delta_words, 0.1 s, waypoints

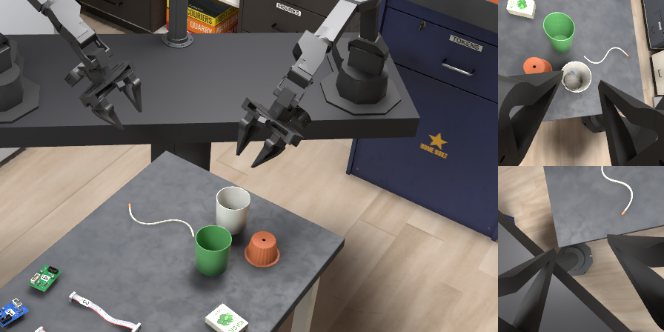R -183 1149 1488, 47 86 -17, -51 11 -86, 66. L 87 1126 1344, -47 80 -37, -66 -3 75, 46. Camera 1309, 5 65 76, 100 -8 0

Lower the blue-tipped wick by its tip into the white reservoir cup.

R right 0 tipaway 0 L right 2 up 5 away 2 tipaway 0 close 1
